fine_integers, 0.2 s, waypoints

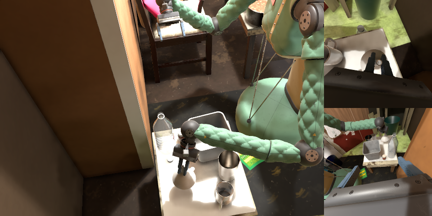R 649 -67 832, -6 84 -54, 99 12 7, 110. L 713 551 545, 31 52 -80, 86 -51 0, 17. Camera 754 1245 1866, 0 -64 -77, -99 12 -10
64857,-6708,83158,-14828,-17348,-8899,11000,71279,55148,54451,-23570,-13448,-7915,1668

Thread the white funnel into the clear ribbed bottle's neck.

66565,-875,82158,-14345,-15674,-8597,9500,71044,53156,57451,-24735,-14362,-9381,1424
